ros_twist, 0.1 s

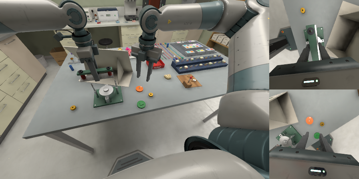R 487 -195 175, 1 1 -100, -76 -65 -1, 48. L 557 47 190, 0 1 -100, 100 -8 0, 40. Camera 132 -27 502, 64 -21 -74, -31 -95 0

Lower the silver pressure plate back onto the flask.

right_twist: {linear: {x: -0.003, y: -0.093, z: -0.054}, angular: {x: 0.00, y: 0.00, z: 0.00}}
right_gripper: {position: 0.048}
left_twist: {linear: {x: -0.002, y: -0.029, z: -0.067}, angular: {x: 0.00, y: 0.00, z: 0.00}}
left_gripper: {position: 0.030}
